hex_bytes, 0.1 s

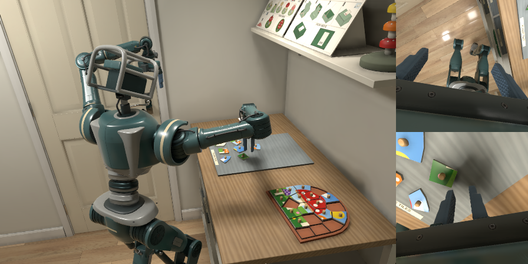R 200 754 1310, 0 100 -1, 91 -1 -42, 25. L -272 446 1502, 0 100 0, 86 0 -52, 110. Base. Camera 834, -3 44 90, 100 7 0

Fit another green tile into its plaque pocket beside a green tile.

8417878227FE80A883C64800800800800800800000800800800
